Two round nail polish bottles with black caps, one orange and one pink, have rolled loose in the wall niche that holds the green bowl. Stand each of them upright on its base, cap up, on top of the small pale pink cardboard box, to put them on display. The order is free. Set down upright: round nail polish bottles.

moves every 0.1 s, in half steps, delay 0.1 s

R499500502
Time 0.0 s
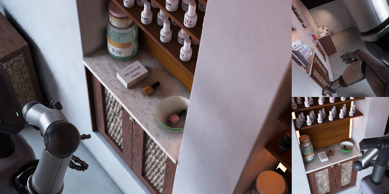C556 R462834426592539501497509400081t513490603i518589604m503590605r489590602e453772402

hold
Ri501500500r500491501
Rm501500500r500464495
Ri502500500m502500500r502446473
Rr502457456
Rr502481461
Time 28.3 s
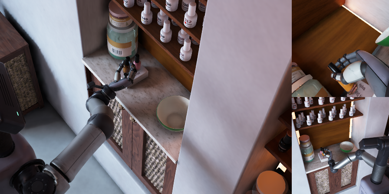C556 R490866537520466592594480472013t512525605i520552605m505549605r492536547e470840450

R498512499
hold
hold
hold
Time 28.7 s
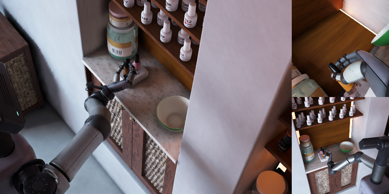C556 R490869537524465590592480467013t512525605i520552605m505549605r492536547e468844452

hold
R500502497
R502506494
R503510492
R504510495
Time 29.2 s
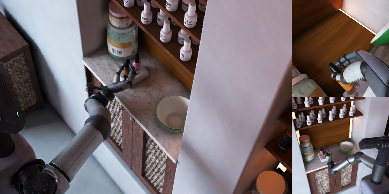C556 R491869537524465590592480467013t512525605i520552605m505549605r492536547e468844451

R501510496
R498510499
R498510499
R497512500
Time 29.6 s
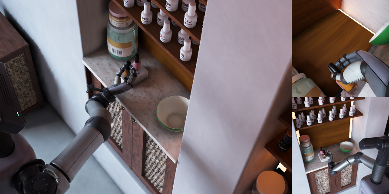C556 R491871536524464590592480467013t512525605i520552605m505549605r492536547e468845451

R498510499
R498508499
R500496500
hold
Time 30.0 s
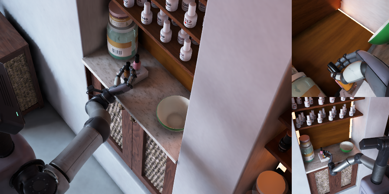C556 R491872536524464590592479467013t514525605i520552605m505549605r492536547e468847451

Rt500515495m500492496
hold
hold
hold
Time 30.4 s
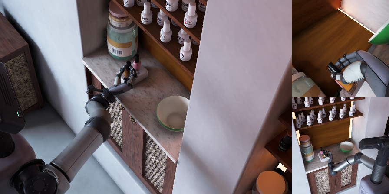C556 R491872536524465590592480467013t513525605i520552604m505549605r492536547e468846451

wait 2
Rt501509498i499496499m500496498
Rt500501500i500499500m500499500
R498498499500498500500t500499500i500501500m500501500
Rt500498500i500503500m500503500
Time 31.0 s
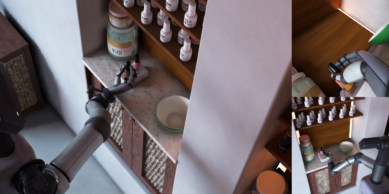C556 R491872536524465590592480467014t512524605i520552605m505550605r492536547e468846451

Rt500497500i500504500m500504500
R496498495500498500500t500494500i500508501m500510500r500499502
R489496470494494501500t500491500i500511501m500513500r500498505
R483490438490488503500i500507501m500510500r500498505
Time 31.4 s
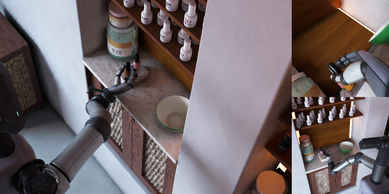C556 R491872536523465591593480468023t512521605i520557605m505555605r492536547e468846451

R476482406485484504500i500504500r500498505
R473474387483482503500r500499504
R471470383483482503500r500500503
R470470387483484503500
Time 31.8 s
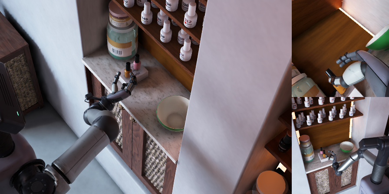C556 R488870525517471594595479476038t512514605i520564606m505565605r492533553e476835446

R472472399484486501500r500500501
R476474411486488502500
R479478423487488501500
R483482438490490500500
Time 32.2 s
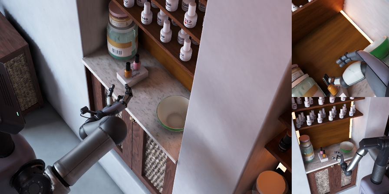C556 R484866508510480598597479486039t512513605i520565605m505565605r492534555e482822437

R488488459
R494492478
R496496492
hold
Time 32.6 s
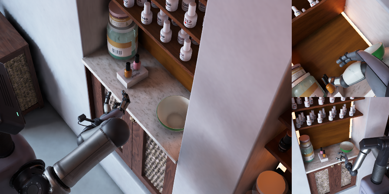C556 R482864500505485599597479491039t512513605i520565605m505565605r492534555e484817433

hold
hold
hold
hold
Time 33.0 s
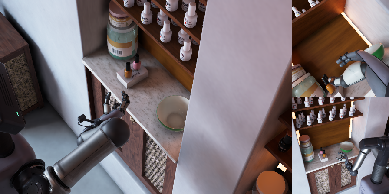C556 R481864500505485599597478491039t512513605i520565605m505565605r492534555e484817433

hold
hold
hold
hold
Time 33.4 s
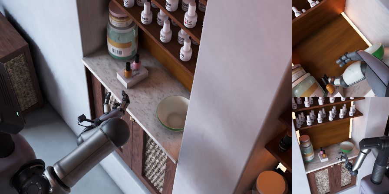C556 R481864500505485599597478491039t512513605i520565605m505565605r492534555e484817433

done
